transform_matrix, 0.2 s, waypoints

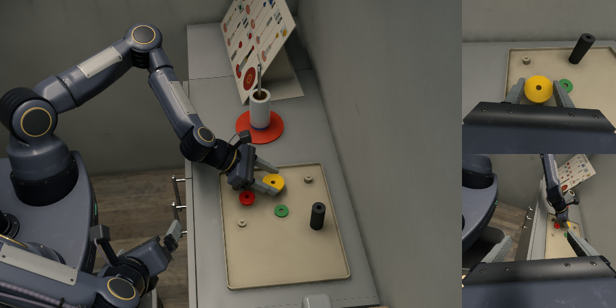R 347 -193 271, 16 81 -57, 89 13 43, 110. L 626 87 45, 80 -16 -58, -20 -98 0, 54. Base. Camera 478 -696 1074, 4 65 -76, 99 -11 -4
right matrix: -0.425 0.891 0.158 0.347 0.574 0.130 0.808 -0.193 0.700 0.434 -0.567 0.271; gripper: 0.110
left matrix: 0.570 -0.200 0.797 0.626 -0.117 -0.980 -0.163 0.087 0.813 0.000 -0.582 0.045; gripper: 0.054
base: 0.000 0.000 0.000

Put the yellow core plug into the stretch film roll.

right matrix: -0.426 0.891 0.160 0.347 0.575 0.130 0.808 -0.192 0.699 0.436 -0.567 0.271
left matrix: 0.569 -0.200 0.797 0.626 -0.117 -0.980 -0.163 0.087 0.814 0.000 -0.581 0.053; gripper: 0.041
